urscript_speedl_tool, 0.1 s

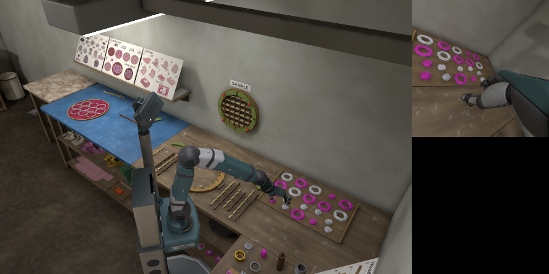R 349 1187 1044, 0 100 0, 99 0 10, 52, tips 45 37 123, 21 104 125, 4 104 125. Base. Camera 1393, -1 59 81, 100 1 0

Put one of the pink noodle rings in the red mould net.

speedl(in_tool([0.014, 0.016, 0.005, 0.00, 0.00, -0.04]), a=5)
rq_move(117)
set_thumb([0.021, 0.001, -0.007])
set_index([0.000, 0.000, 0.000])
set_middle([0.000, 0.000, 0.000])
set_base([0.000, 0.000, 0.00])
